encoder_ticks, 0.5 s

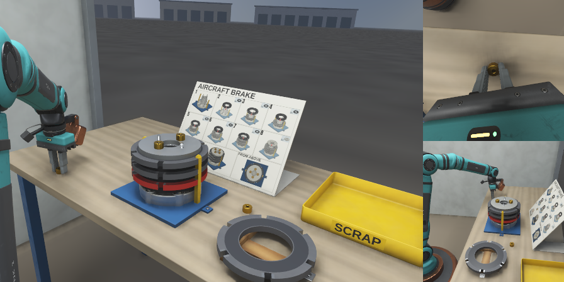R joints -28 12 101 0 67 36, 677 320 15, 0 0 -100, 14 99 0, 23. Camera -147 -336 482, 92 18 -35, 21 -98 4
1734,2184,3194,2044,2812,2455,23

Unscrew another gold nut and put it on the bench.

1734,2185,3194,2044,2810,2455,34
